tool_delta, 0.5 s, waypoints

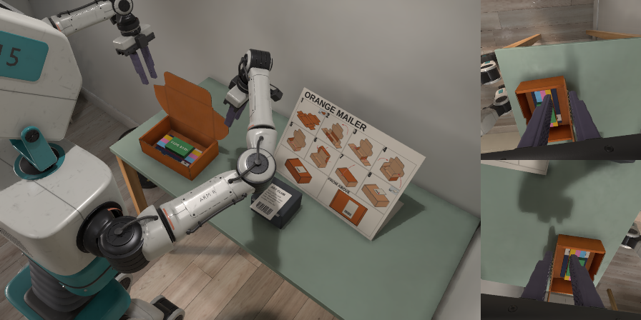R -32 839 898, -28 94 20, -58 0 -81, 30. L -321 835 1103, 17 98 -11, 58 -1 81, 30. Base. Camera 1062, -1 76 66, 100 1 0

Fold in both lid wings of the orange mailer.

R500499501499500500500 L501501502500500500500 B502500500
